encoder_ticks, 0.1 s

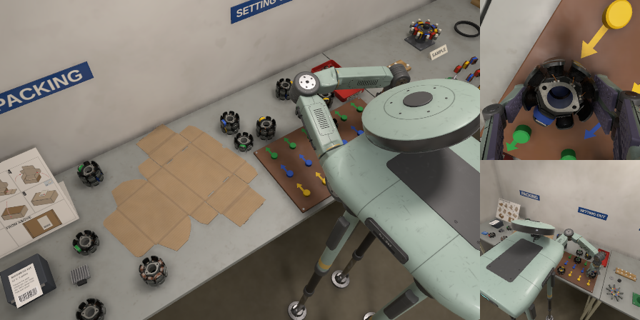R joints 8 105 88 110 75 87 28, 432 -416 42, 0 0 -100, -57 82 0, 81. Torso joints 566. Base. Camera -113 639 1225, 48 -32 -82, -55 -83 0
2134,3238,3045,3296,2906,3042,2364,81,566,0,0,2048

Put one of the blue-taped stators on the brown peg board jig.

2135,3232,3055,3300,2916,3034,2357,72,566,0,0,2048
